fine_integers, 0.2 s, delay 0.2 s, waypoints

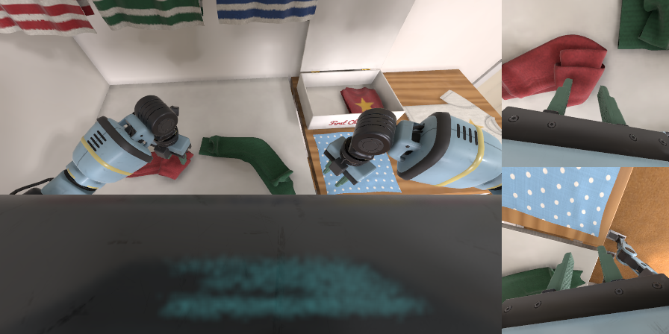R 379 -243 214, 0 0 -100, -84 -54 -1, 40. L 462 246 183, 5 13 -99, -33 -93 -14, 42. Base. Head 0 62. Camera 136 0 729, 47 0 -88, 0 -100 0
37898,-24296,21412,-27493,15095,-34,3973,46205,24551,18308,-29556,5147,-434,4245,0,0,0,2,10806

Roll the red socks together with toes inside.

37881,-24256,21384,-27579,14989,-51,3973,46152,23733,17659,-28486,5866,-768,4245,0,-22,0,3,10804
